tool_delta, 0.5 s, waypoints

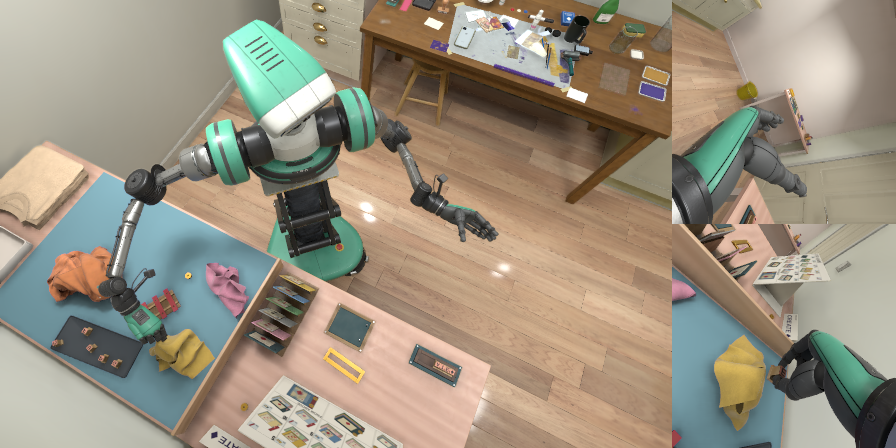R -571 1230 157, -6 93 -35, 82 -16 -55, 4, tips 16 33 124, 17 60 125, 7 45 63, -10 43 56, -22 42 51. L 427 1060 429, 29 -18 -94, -94 -27 -23, 96, tips 15 12 123, 21 -106 124, 4 -106 125, -13 -107 122, -28 -104 102. Base. Camera 1390, -1 91 41, 100 1 0

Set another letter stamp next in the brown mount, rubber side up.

R557554479489506468496t502516495i502485494m500500500r500500500l501499501 L500500500 B500500500
